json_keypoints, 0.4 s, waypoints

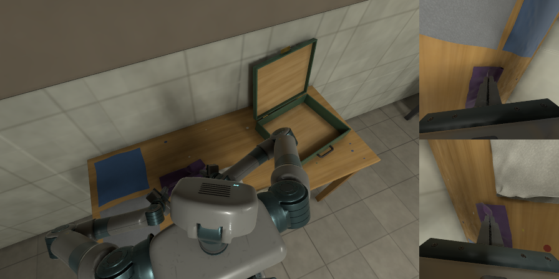R 472 -89 51, 66 19 -73, -75 30 -59, 3. L 454 128 50, 65 -20 -73, 72 44 53, 3. Base. Camera -27 19 1168, 51 -17 -84, -37 -93 -4
{"right": {"points": [392.8, -111.6, 138.3, 480.0, -92.5, 57.3, 463.1, -85.7, 43.8]}, "left": {"points": [375.5, 152.1, 137.8, 462.2, 133.4, 56.2, 445.9, 123.4, 44.3]}, "base": [0.0, 0.0, 0.000]}

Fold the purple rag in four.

{"right": {"points": [379.7, -112.4, 111.3, 469.3, -94.0, 32.8, 452.4, -87.1, 18.4]}, "left": {"points": [361.7, 150.4, 110.8, 450.8, 132.3, 31.5, 434.3, 122.0, 18.8]}, "base": [0.0, 0.1, 0.000]}
